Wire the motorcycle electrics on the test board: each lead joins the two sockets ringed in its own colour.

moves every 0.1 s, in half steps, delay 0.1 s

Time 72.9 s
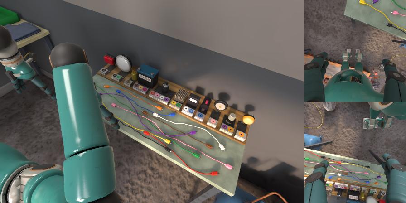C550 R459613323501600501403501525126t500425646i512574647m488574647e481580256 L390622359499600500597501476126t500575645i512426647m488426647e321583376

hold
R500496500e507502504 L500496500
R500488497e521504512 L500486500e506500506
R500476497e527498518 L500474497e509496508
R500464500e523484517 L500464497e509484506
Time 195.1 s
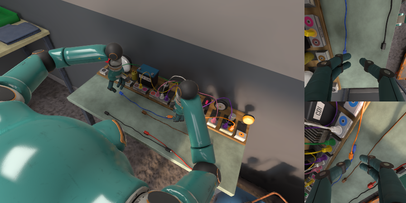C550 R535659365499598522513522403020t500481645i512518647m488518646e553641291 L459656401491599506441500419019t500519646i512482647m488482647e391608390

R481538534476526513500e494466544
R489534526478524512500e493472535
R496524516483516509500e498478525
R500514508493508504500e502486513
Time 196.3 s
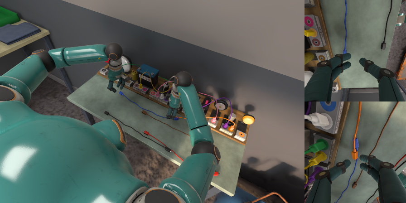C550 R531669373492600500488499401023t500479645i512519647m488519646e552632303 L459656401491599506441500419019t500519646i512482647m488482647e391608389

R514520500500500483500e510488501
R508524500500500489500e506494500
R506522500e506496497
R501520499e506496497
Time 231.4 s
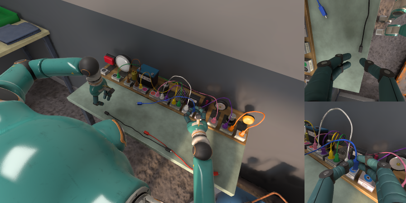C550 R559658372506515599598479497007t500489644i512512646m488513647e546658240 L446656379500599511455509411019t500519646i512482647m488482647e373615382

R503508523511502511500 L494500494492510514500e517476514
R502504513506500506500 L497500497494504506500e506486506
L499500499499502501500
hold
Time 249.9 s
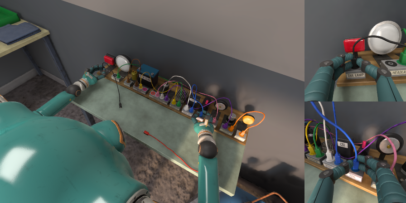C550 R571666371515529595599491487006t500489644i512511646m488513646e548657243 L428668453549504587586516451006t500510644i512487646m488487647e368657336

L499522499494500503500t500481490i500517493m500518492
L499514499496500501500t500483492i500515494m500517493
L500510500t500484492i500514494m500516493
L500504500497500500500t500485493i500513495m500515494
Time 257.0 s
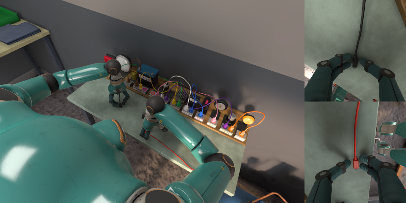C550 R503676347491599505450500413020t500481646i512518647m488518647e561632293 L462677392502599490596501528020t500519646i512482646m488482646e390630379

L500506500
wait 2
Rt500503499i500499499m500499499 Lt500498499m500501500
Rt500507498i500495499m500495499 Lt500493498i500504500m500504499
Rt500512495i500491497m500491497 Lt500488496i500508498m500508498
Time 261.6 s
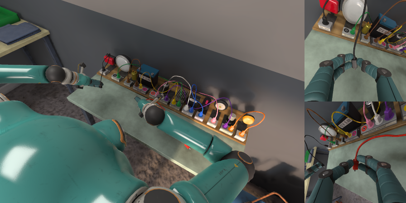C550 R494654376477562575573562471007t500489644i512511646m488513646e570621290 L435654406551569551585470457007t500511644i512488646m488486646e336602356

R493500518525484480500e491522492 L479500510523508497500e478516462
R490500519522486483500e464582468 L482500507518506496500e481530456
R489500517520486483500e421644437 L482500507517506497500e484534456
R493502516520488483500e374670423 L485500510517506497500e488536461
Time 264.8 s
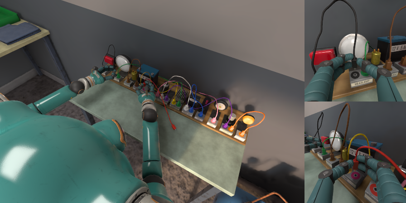C550 R496660414486511598598489515007t500489644i512511646m488513646e509662283 L447660442567509574573512433007t500511644i512488646m488486646e361651342

R506510497e499502496 L497514500501500499500
R504514499e496502496 L499516499
R501518499501500499500e497500497 L500520497
R501520499e499500499 L500522500
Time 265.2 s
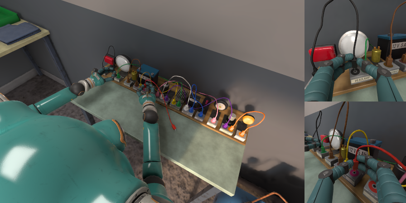C550 R497662414486510598598489515007t500489644i512511646m488513646e509663282 L447664442567508574573512433007t500511644i512488646m488486646e361652341

R500518500 L500516500
R500516500 L500516500
L499514501t500491496i500508497m500510497
R501514501 Lt500489495i500509497m500511496
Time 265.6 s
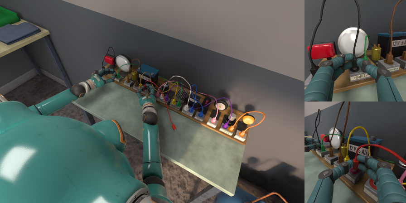C550 R497664414486509599598488515007t500489644i512511646m488513646e509662282 L447666442567507574573512433007t500511644i512488646m488486646e362652341

Lt500488494i500510496m500512495
hold
hold
R501524501494500500500t500518491i500486494m500484493 L499524501496500504500t500482491i500515494m500517493
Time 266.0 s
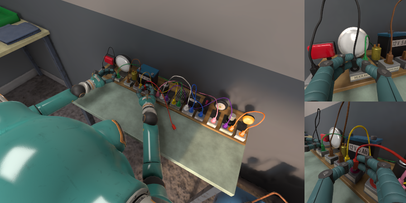C550 R497664414486509599598488515007t500489644i512511646m488513646e509662282 L447666442567507574573512433006t500510644i512488646m488486646e362652341

R501536501493500499500t500520490i500484493m500483492e490502499 L499536501t500480490i500517493m500519492
R503538500493500499500m500482492e487502499 L499538501493498504500
R503534500 L499538501t500480489
R503528503487500499500 L500528503489500509500m500520491
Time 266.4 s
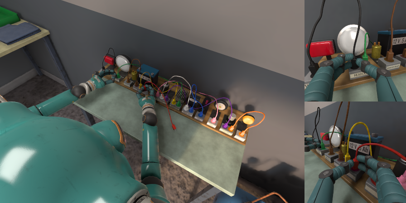C550 R496666414486509599598488515006t500489644i512511645m488513646e508662282 L447667442566508574573512433005t500509644i512488646m488486647e363652341

R501528504483500497500 L500528503487500510500
R501530501496500499500 L499530501496500501500
R504532499510500501500e528506491 L496532499506498491500
R506530500501500501500e508504494 L497530500500498497500
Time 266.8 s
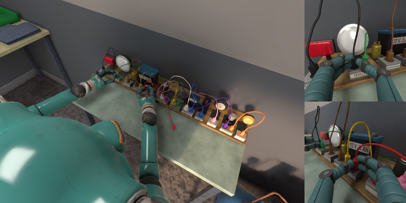C550 R496666414486509599598488515006t500490644i512511646m488513646e506662282 L447667442567508574573512433005t500509644i512488646m488486647e363652342

R504530501489500500500e479502499 L499528501492500506500
R504528501487500499500e479500499 L499528501489500509500
R504530501e491500497
hold
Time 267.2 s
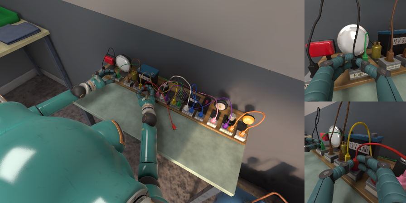C550 R496666414486509599598488515006t500490644i512511646m488513646e504662282 L447668442566508574573512433005t500509644i512487646m488486647e363652341

hold
R501518501 L499518501t500482490m500519492
R501508501t500517491i500485494m500484493 L499508501t500483491i500516493m500518492
R501504501t500512494i500490496m500488495e501500499 L499504501t500489494i500511495m500514494
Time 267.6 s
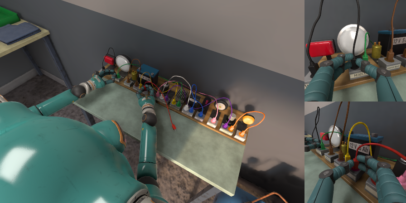C550 R496666414486510599598488515006t500490644i512511646m488513646e503662282 L447667442566509574573512433005t500509644i512487646m488486647e363652341

R501502499t500502499i500498499m500496498 L499502501t500499499i500503499m500505498
R501500496t500494502i500504501m500502500 L496502499t500506502i500497501m500499500
R503498489t500494502i500505501m500502500 L490500490t500507502i500496501m500498500
R502494469500496500500t500494501m500502500 L478494476t500506502
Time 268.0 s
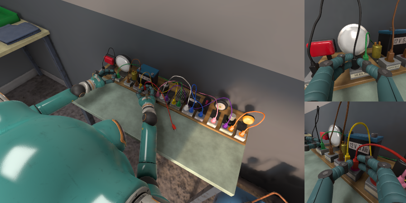C550 R497666413486512598598488515011t500486645i512513646m488515646e503663281 L447667442566511574573512433010t500513645i512487646m488485647e362652341

R504490450500492500500t500497500m500501500 L468488461t500503500e474500458
R503488439499488501500t500499500i500501500 L470486448494502497500e467498451
R500484431499484501500t500499500i500502500m500502500 L478484439487504496500t500502500i500498500m500498500e463492452
R502482426497484500500 L499482432477506495500e473494457
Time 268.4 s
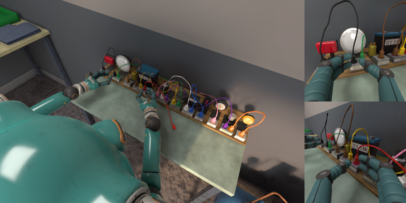C550 R497662402480512597597489521017t500482645i512516647m488516646e506666273 L441664432567512573573509432016t500518645i512484647m488484647e356652333

R503478425497488500500t500499500 L519478423469508492500e488504458
R509482425494494500500 L534480416463508495500
R515484428493498502500 L544482417462506496500
R526484439493500502500 L556482426463504498500
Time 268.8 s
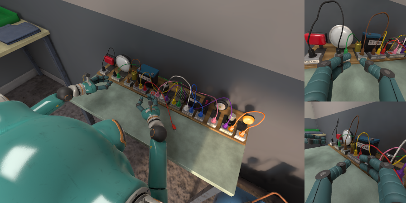C550 R499658386473515595595489528020t500481645i512518647m488518646e512668260 L446659415571526565569489429019t500519646i512482647m488482647e354653323

R536492451492500500500 L563490435462500502500
R543496464492498500500 L570496445462498505500
R548498474492498500500 L573500454460494506500
R549500478492500500500 L574502458462492508500
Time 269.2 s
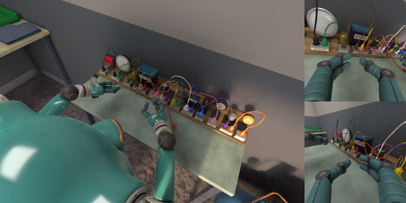C550 R507655376473521594595491529020t500481645i512518647m488518647e517669251 L459657402570543557570471435020t500519646i512482647m488482647e367661321

R551500477492500500500 L576500457465490510500
R548500477492500500500e534492485 L573500457466488512500
R546500478492500500500e531492485 L572498458466488512500e555484587
R546502478492500500500e534490485 L572500458468488513500e520456634
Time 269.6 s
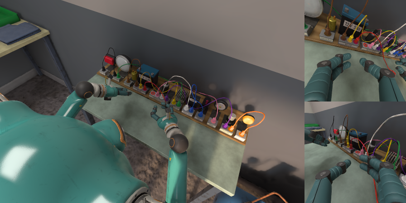C550 R517655371473527593595493530020t500481645i512518647m488518647e525667248 L475656392562561549578460451020t500519646i512482647m488482647e389666328

R549500478492500500500e538488484 L569504461468484513500e544452624
R549500478493500502500 L572504461468482513500e585466579
R551500477493500502500 L576500457469482515500e605470555
R551500477492500500500 L576498454469482515500e607462545
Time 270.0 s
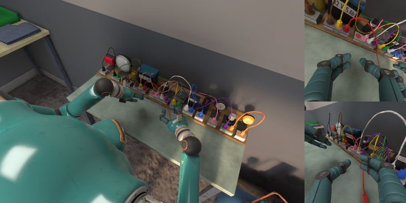C550 R528655366473532591595495530020t500481645i512518647m488518647e533664244 L490657384550577540586459470020t500519646i512482647m488482647e400658351

R551500477492500500500 L574498455469480515500e604456540
R551498477493500499500 L574500458469480515500e599450533
R551500477492500500500 L574502458471480516500e594448524
R551500477492500500500 L574498458472480515500e591446516
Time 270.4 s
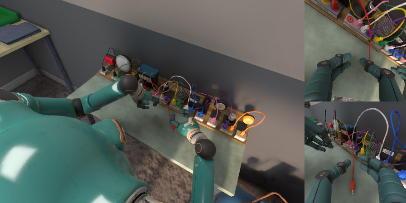C550 R539655361473537589595496531020t500481645i512518647m488518647e541661241 L506657374535589528594465493020t500519646i512482647m488482647e423649360

R551500477492500500500 L573500457472480515500e586444509
R549500478492500500500 L573508457472478515500e579442507
R549498478492500500500 L574514458472478515500e574436505
R551500477492500500500 L570528459472478515500e568440496
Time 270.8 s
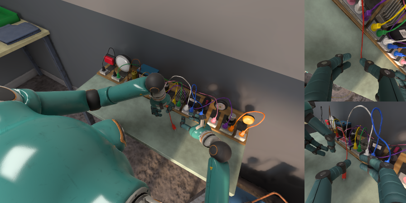C550 R551655355473544586595499531020t500481645i512518647m488518647e550655237 L524659364519598511596479517020t500519646i512482647m488482647e446632363

R551498477493500499500 L566536464472478515500e565446488
R545500480493500499500 L552542472473478516500e556454482
R539498482492500500500 L537540483476480516500
R530498487 L518528493485486510500
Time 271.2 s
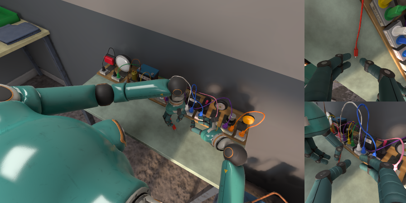C550 R560655351473548583595500531020t500481645i512518647m488518647e554652235 L535666358508600496594494533020t500519646i512482647m488482647e456624361

R517502491497500500500 L506520497492492506500
R507502496 L500510500497496503500
hold
hold
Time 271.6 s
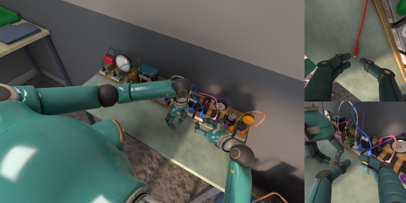C550 R563655349473550582595500531020t500481645i512518647m488518647e557650234 L536669357504599490592500539020t500519646i512482647m488482647e461621357

R500500500
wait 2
L499508507500502500500
L496514513500504500500
L495520517499506501500
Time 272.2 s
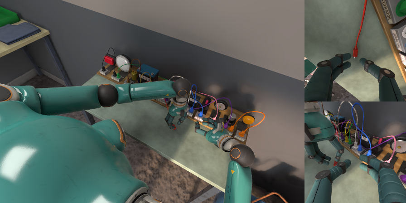C550 R563655349473550582595500531020t500481645i512518647m488518647e557650234 L536670358504599491593500538020t500519646i512482647m488482647e461621357

L495526517500506500500
L496528513500504500500
L497528506500502500500
L500520500
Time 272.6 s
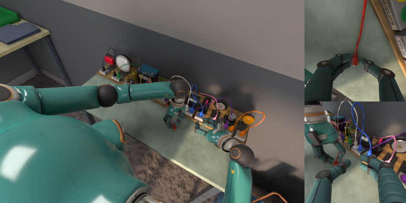C550 R563655349473550582595500531020t500481645i512518647m488518647e557650234 L535675361503599490594501535020t500519646i512482647m488482647e460622358

L500514500
L500508500
hold
hold
Li500499501
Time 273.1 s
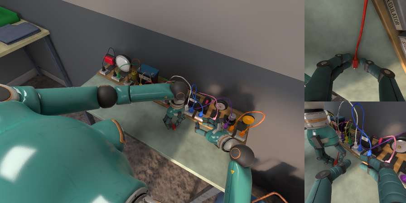C550 R563655349473550582595500531020t500481645i512518647m488518647e557650234 L535677361503599490594500534019t500519646i512483646m488482647e460623357

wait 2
L501506499t500497499i500500501m500502499
L503508497t500493497i500503499m500505498
Lt500489496i500506498m500508497
Lt500491497i500507498m500507498
L501504499
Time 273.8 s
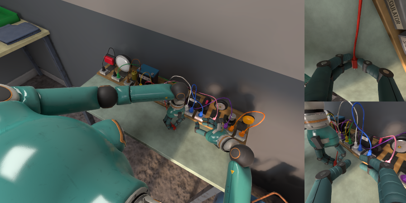C550 R563655349473550582595500531020t500481645i512518647m488518647e557650234 L535678360503599490594501534009t500512643i512485644m488486645e460623357

Lm500506499
Lt500495498i500504500
Lt500494498
Li500504499
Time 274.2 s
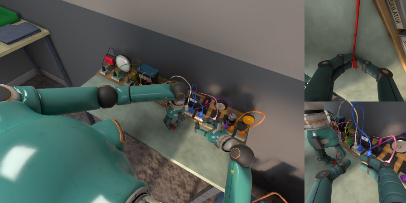C550 R563655349473550582595500531020t500481645i512518647m488518647e557650234 L535678360503599490594500534008t500512643i512487645m488486646e460623357

Li500505499m500506498
Lm500507498
L500494500
L500480500
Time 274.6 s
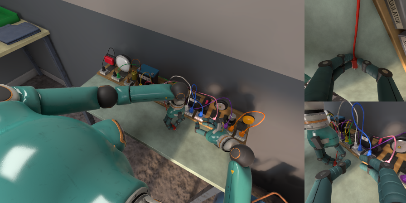C550 R563655349473550582595500531020t500481645i512518647m488518647e557650234 L535678360503599490594500534008t500512644i512487645m488487646e460623357

L497454500500502497500i500504499m500506498
L493434502503506494500t500496499i500502500m500505499
L485424504507514487500
L475426509512520481500i500503499
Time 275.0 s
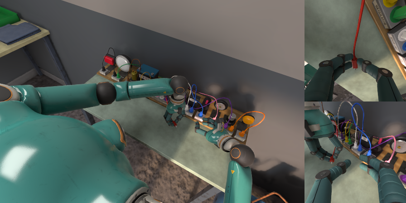C550 R563654349473550582595500531020t500481645i512518647m488518647e557650234 L534667360506599492595497531008t500512644i512487646m488486646e458621360

L465444513515524479500t500494498i500504499m500506498e441504552
L458464515517526477500t500493497i500505498m500507497e431510550
L454484513518528479500t500492497i500506498m500508497
L455494512520526480500t500493497i500505498m500507497
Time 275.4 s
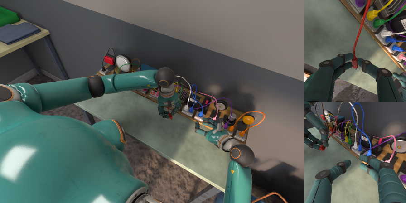C550 R563655349473550582595500531020t500481645i512518647m488518647e557650234 L527656363522598501597478512007t500512644i512488646m488487646e446622371

L454498513520526480500t500495498i500503499m500505498
L455498515522526480500
L455498515524524481500
L455498515524524481500
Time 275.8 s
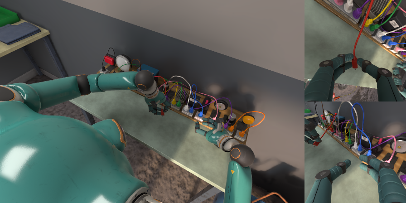C550 R563655349473550582595500531020t500481645i512518647m488518647e557650234 L517655366538592511592464488008t500512644i512488646m488486646e430627377

L455500515524522481500
L454500516525522483500
L455498515528522483500
L455498515528522483500
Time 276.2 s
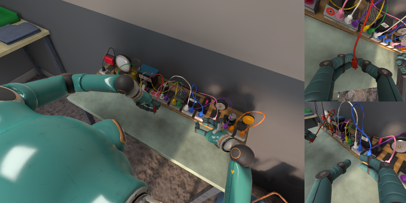C550 R563655349473550582595500531020t500481645i512518647m488518647e557650234 L507655370552583520583456465008t500512644i512488646m488486646e412629380

L455500515529520484500
L455500518531518485500e415506490
L454500516531518485500e413512480
L454498516531518485500e412506476
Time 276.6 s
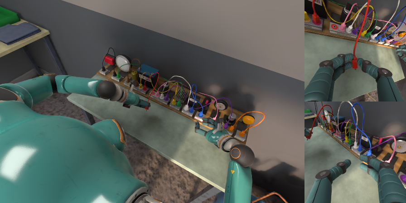C550 R563655349473550582595500531020t500481645i512518647m488518647e557650234 L498654373565570529571458443008t500512644i512488646m488486646e394630380

L456500519532516487500
L464500520534516485500e420524453
L473504524532514487500e438580409
L481504531530510490500e460602386
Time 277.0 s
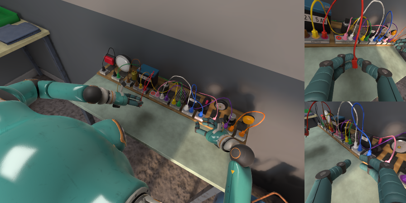C550 R563655349473550582595500531020t500481645i512518647m488518647e557650234 L489653378577553535557468424008t500512644i512488646m488486646e372638367

L492506543531508488500e483588394
L508508549534510488500m500506498e500566414
L518512551537510488500t500494498i500504499m500507498e515552433
L525510549539508488500t500495498i500503499m500506498e523540450
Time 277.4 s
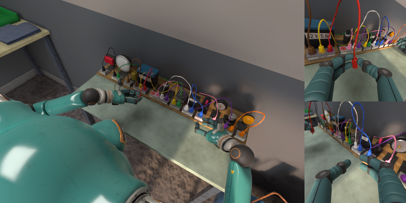C550 R563654349473550582595500531020t500481645i512518647m488518647e557650234 L490654386583540540550481415007t500512644i512488646m488486646e371651352

L532514548538504490500t500494498i500504499e539542451
L536510549538500490500e557544447
L540514545537492491500e582552427
L544516543534484494500t500493497i500505498m500507497e612556402
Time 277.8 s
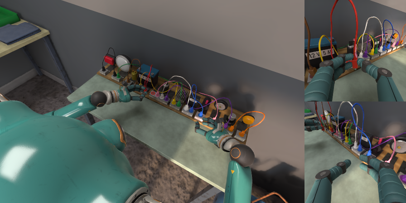C550 R563654349473550582595500531020t500481645i512518647m488518647e557650234 L497656397586521546547502412007t500512644i512488646m488487646e379659341

L543516536524480495500t500492497i500506498m500508497e623544402
L539514529513480498500t500491497m500509497e616522418
L530510521504484501500e590508445
L521504512t500492497i500505498m500508497e553500474
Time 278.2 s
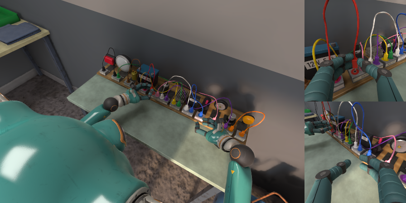C550 R564655349473550582595500531020t500481645i512518647m488518647e557650234 L505659405580511560558513420007t500512645i512488646m488487646e403668323

R500502500 L511504505t500493497
Lt500494498i500504499m500507498
L500500500
hold
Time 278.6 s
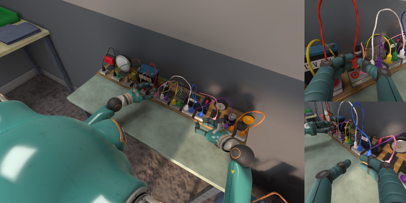C550 R564655349473550582595500531020t500481645i512518647m488518647e557650234 L507660407578511561560514421007t500512645i512488646m488486647e410668320

Li500505498
hold
hold
hold
